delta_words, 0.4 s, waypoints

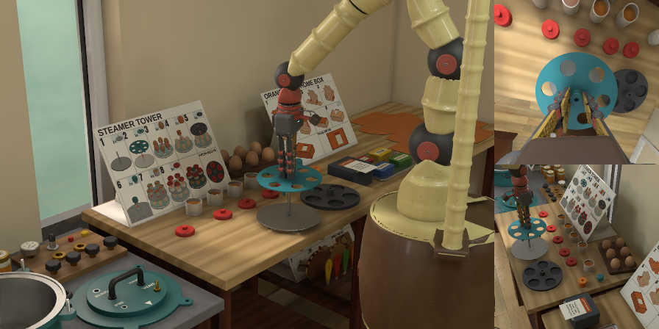R 123 769 1955, 3 100 5, 46 -6 89, 26. Base. Camera 928, 0 36 93, 100 0 0

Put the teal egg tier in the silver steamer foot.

R right 1 down 10 away 1 tipnear 2 tipleft 1 close 11 B500500500
